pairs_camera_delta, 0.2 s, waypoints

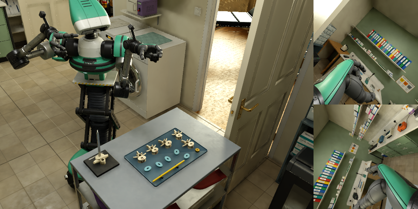R -398 -284 1261, 94 14 -30, -30 71 -64, 96, tips 15 -12 123, 21 106 124, 4 106 125, -13 107 122, -28 104 102. L -23 -221 1276, 6 60 -79, -99 11 1, 45, tips 15 -5 124, 16 -86 125, 6 -44 74, -10 -40 67, -21 -39 60. Base. Camera 1190, 5 -83 -56

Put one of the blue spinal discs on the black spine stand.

R: position x=+0 y=-1 z=+0 | L: position x=-1 y=+55 z=+31 rotation rx=+7.4 ry=+3.4 rz=+4.0 grip=-12 thumb thumb_x=+0 thumb_y=-11 thumb_z=+0 index index_x=+0 index_y=+9 index_z=+0 middle middle_x=+0 middle_y=+0 middle_z=+0 ring ring_x=+0 ring_y=+0 ring_z=+0 little little_x=+0 little_y=+0 little_z=+0 | base forward=+0 left=+0 turn_left=+0.0
